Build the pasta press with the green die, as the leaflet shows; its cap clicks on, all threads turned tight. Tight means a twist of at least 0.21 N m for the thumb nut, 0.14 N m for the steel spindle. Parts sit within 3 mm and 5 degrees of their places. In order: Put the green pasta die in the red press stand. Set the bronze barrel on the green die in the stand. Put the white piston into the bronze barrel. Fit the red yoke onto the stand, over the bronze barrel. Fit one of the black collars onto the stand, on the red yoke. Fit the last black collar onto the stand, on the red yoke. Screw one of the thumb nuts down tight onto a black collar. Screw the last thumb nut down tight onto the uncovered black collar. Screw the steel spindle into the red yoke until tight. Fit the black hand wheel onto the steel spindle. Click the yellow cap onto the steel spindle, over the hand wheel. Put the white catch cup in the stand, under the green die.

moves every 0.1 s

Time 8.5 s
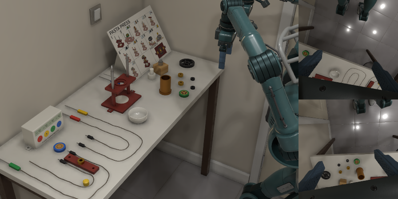C535 R604696658500600500464500407110e676665656 L573690583500600500463500407110e588655512

hold
R500498500 L500498500
R500492500e500492500 L500492500e500492500
R500485500e500484500 L500484500e500484500
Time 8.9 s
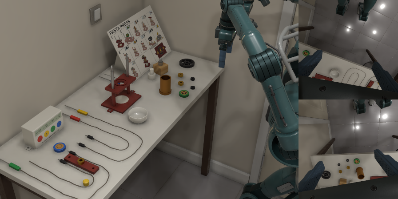C535 R604694658500600500464500407110e676664656 L573687583500600500463500407110e588654513

R500478500e500478500 L500478500e500479500
R500473500e499477499 L500474500e501478501
R500473500e499477499 L500474500e501478502
R500477500e500478499 L500477500e500479501
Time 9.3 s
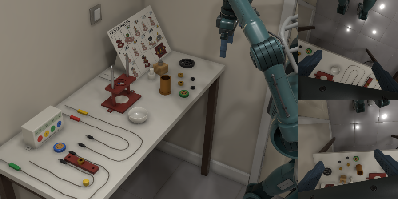C535 R604683658500600500464500407110e675654655 L573677583500600500463500407110e589645513

R500480500e500479500 L500480500e499480500
R500481500e501479500 L500480500e500479499
R500480500e500479501 L500480500e500479499
R500479500e500479501 L500479500e500478500
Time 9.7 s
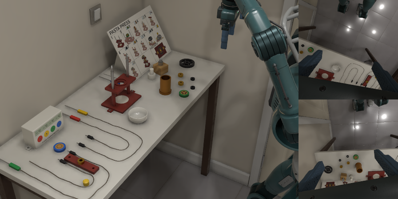C535 R604675658500600500464500407110e676645655 L573669583500600500463500407110e588636513

R500478500e500478500 L500478500e500478500
R500481500e501479501 L500481500e500478499
R500487500e502482502 L500487500e499481498
hold
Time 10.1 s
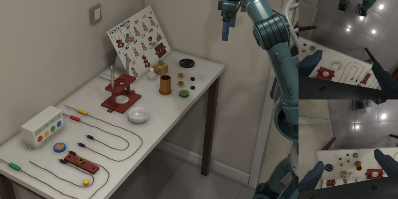C535 R604667658500600500464500407110e676637656 L574661583500600500463500407110e588627513

hold
hold
hold
hold
B501500500
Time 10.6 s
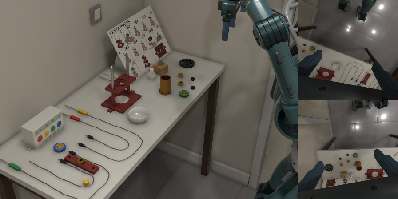C535 R604668658500600500464500407110e676636656 L573661583500600500463500407110e588627512

B507500498
B517500495
B529500491
B540499487
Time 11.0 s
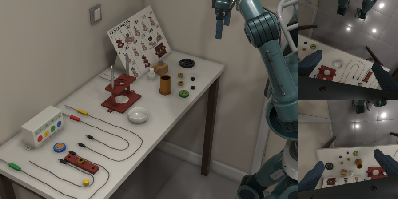C535 R598667662499600500462500408110e672636658 L567661587499600500461500408110e582627516

B550499484
B557499482
B563499481
B567499480
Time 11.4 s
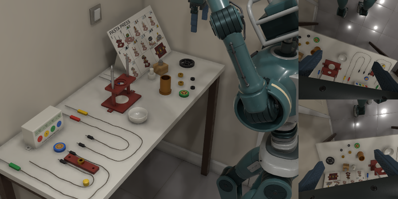C535 R582667675500600500457500410110e656636666 L546661601500600500457500410110e559627528

B569499479
B568499479
B565499479
B560499481
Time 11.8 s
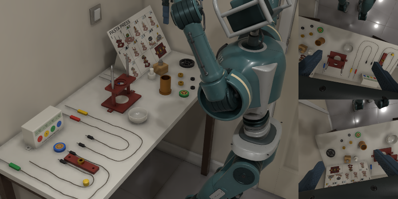C535 R563668690500600500452500413110e636636677 L523662619500600500451500413110e531627546

B554499483
B545499486
B536499489
B525500492
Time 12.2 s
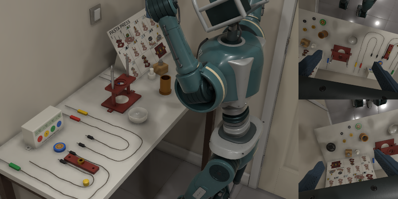C535 R552668700500600500448500414110e624636685 L510662631500600500448500415110e513627559

B514500495
hold
hold
hold
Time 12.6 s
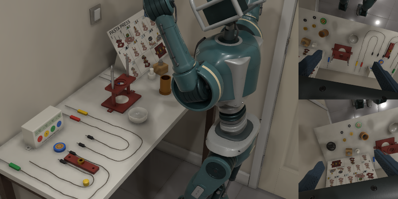C535 R551667702500600500448500415110e621636687 L508661633500600500447500415110e510627561

hold
hold
hold
hold
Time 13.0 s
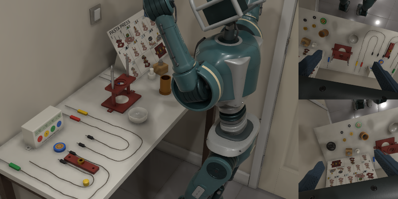C535 R551668702500600500448500415110e622636687 L508661633500600500447500415110e510627561

hold
B501505500
B503513500
B505521499
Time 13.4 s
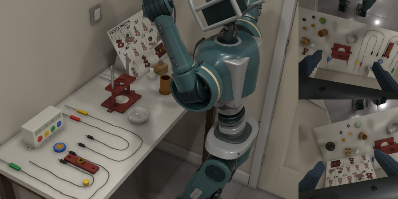C535 R550668701500600500448500415110e620636685 L507661632499600500447499415110e508627560

B505522499
B504518499
B502510500
hold
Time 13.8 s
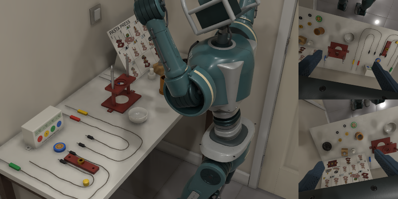C535 R544667695500600500448500415110e615636680 L500661626500600500447500415110e503627554

hold
hold
hold
hold
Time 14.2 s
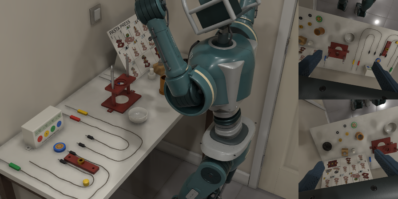C535 R544668695500600500448500415110e615636680 L501661626500600500447500415110e503627554

hold
R502501502500501500500
R505502504500503500500
R508504508499506501500
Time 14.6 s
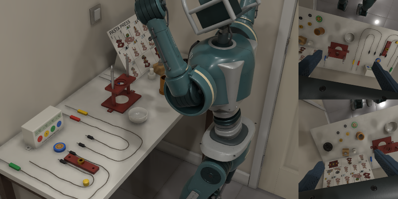C535 R546668696500600500445500416110e616637680 L501661626500600500447500415110e503627554

R512507511499509502500
R516510514499512502500
R519513516498514502500e518511503
R521517518497516501500e520513503
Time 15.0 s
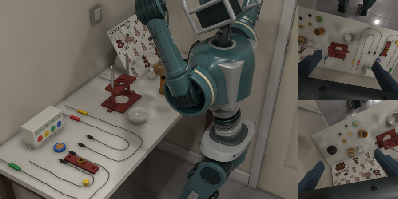C535 R553673702496600498431496428110e622641682 L501661626500600500447500415110e503627554

R523522519497517501500e522517505
R524527518496518502500e524522507
R524531517494519502500
R522536514493520501500
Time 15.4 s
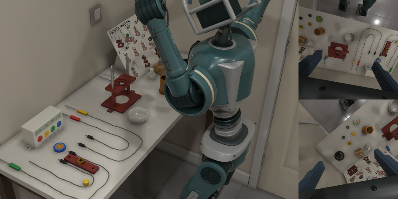C535 R563684710492599492414489450110e632650684 L501661626500600500447500415110e503627554

R518542511492520500500
R513546507492519500500e518536512
R508549502491517500500e515539513
R502551496490516499500e510542515
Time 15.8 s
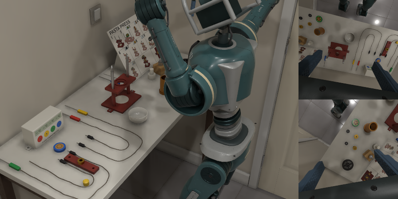C535 R568701712489598483405484473110e640665689 L501661626500600500447500415110e503627554

R495551492490515498500e505542515
R488550490491515498500e499542516
R481549488492515497500e494539516
R476546485493514496500e488537517
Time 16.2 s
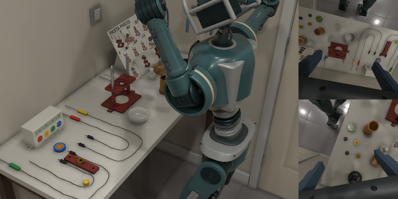C535 R563725708486595472401486501110e640682696 L501661626500600500447500415110e503627554

R472543481494513496500e483536518
R468539477495512495500e478532517
R466535474496510495500e473528516
R465532471498509494500e469523516 Le500500500
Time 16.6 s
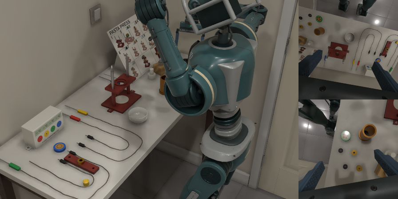C535 R549742698488593467402494517110e631696703 L501661626500600500447500415110e503627554

R466527469500507494500e467517515
R467522468502506495500e463509514
R471521468503505495500e464507511
R475517471505505495500e465501510
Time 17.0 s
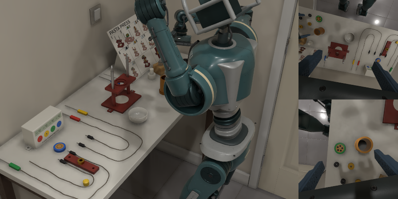C535 R536751685493595470403501526110e616701709 L501661626500600500447500415110e503627554

R478516472506504495500e463498508
R481512476507504496500e465495506
R485511478508503497500e467491504
R489510482508503498500e472487503
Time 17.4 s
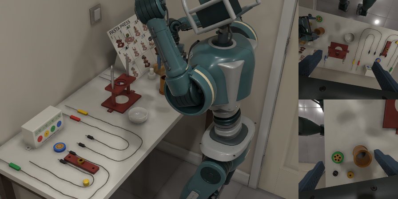C535 R529756676497598479405504530110e601699712 L501661626500600500447500415110e503627554

R491508486508503498500e474487502
R493507489508503498500e476487500
R495506491508502499500e479487499
R496505494507502500500e482486498
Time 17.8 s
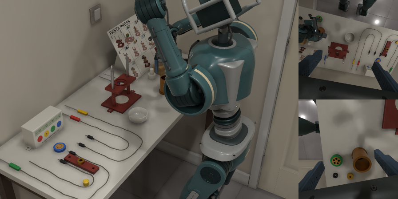C535 R526760670499600492406502535110e590693712 L501662626500600500447500415110e503626554

R497504496506502500500e485488498
R498502498505501500500e488490498
R499502499504501500500
R500502499503501500500e493494498
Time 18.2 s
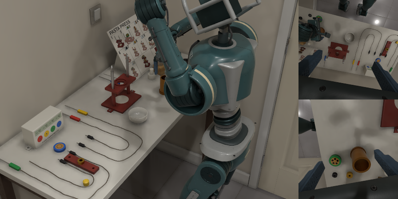C535 R525761669500600499407500537110e585689711 L501661626500600500447500415110e503627554

R500501500502501500500
hold
hold
hold
R508503503496500501460
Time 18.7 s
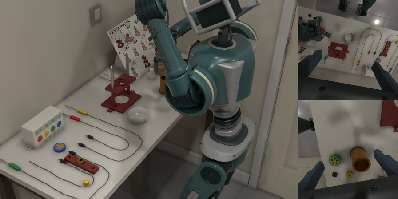C535 R525761669500600500407500537110e584688711 L501661626500600500447500415110e503627554

R518506506492500502460
R529509510488500504463
R534511512485499506500
R534517511482499507500
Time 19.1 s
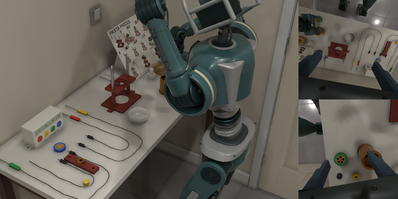C535 R535764673494599484407500537078e605693711 L501661626500600500447500415110e503627554

R528523509482500506500
R519531506483500506500
R512535502484499505500
R507530500487499504500
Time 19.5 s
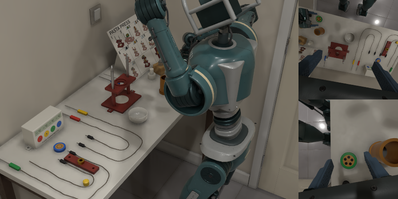C535 R544776676485591461407500537068e621698707 L501661626500600500447500415110e503627554

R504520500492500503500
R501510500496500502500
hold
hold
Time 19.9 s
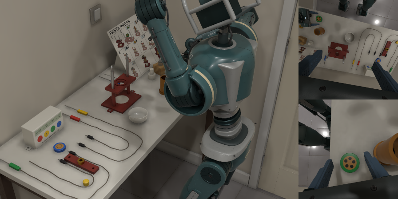C535 R545782676482587454407500537068e621699707 L501661626500600500447500415110e503627554

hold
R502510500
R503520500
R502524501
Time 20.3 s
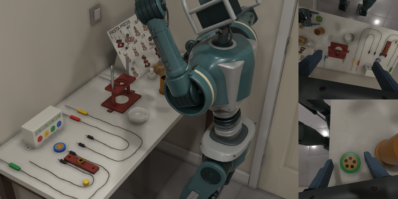C535 R546786676482587454407501537068e620700708 L501661626500600500447500415110e503627554

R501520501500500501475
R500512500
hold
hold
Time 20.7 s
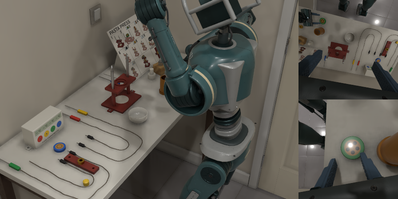C535 R546790676481587454407499537052e618702708 L501661626500600500447500415110e503627554

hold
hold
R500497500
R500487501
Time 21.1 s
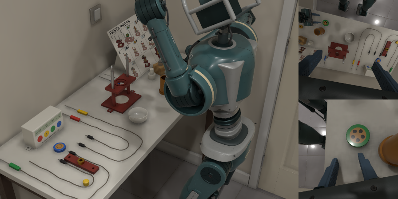C535 R546791676482587454407500537043e618702708 L501661626500600500447500415110e503627554

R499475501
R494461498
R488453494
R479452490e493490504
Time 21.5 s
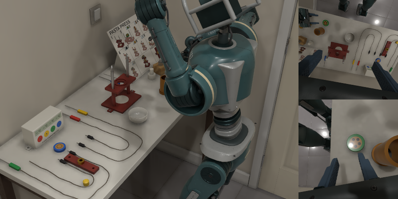C535 R544776675481587454407499537043e622699707 L501661626500600500447500415110e503627554

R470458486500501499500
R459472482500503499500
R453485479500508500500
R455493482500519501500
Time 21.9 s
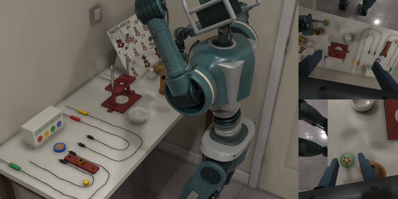C535 R528763668480587455409501541043e608696711 L501661626500600500447500415110e503627554

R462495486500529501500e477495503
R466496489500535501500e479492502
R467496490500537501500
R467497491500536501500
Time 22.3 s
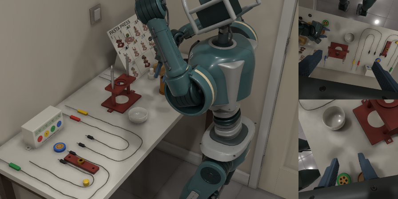C535 R513762663462587469437500577043e598693712 L501661626500600500447500415110e503627554

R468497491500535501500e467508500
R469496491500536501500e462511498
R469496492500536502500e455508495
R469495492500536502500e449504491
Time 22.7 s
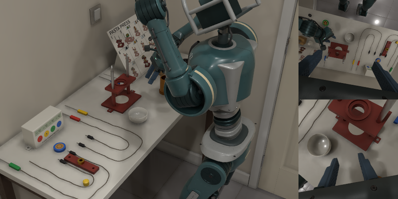C535 R500760659451587491482500598043e582696711 L501661626500600500447500415110e503627555

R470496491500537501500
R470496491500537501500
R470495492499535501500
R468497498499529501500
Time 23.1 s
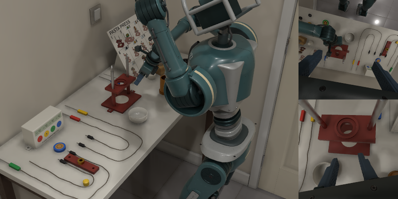C535 R487759655453587517533500594043e559698703 L501661626500600500447500415110e503627555

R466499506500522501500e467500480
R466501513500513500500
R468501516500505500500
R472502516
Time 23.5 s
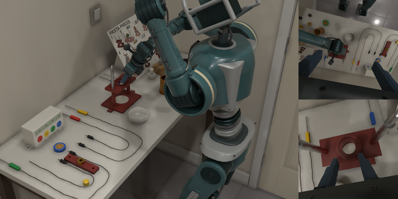C535 R473759660458587526553500585043e548699697 L501661626500600500447500415110e503627554

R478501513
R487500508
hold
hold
